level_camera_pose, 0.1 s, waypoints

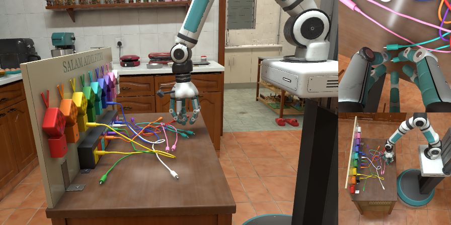R 56 316 960, 6 100 -6, 48 3 88, 33, tips 0 -24 147, 23 -7 147, 14 20 147, -14 20 147, -24 -8 147. Base. Camera 1184, -1 28 96, 100 4 0
R514579490506600494548503588033t500500500i500500500m500500500r500500500l500500500 B500500500

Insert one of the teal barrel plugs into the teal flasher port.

R514580490506600493548503588033t500499500r500501500l500500501
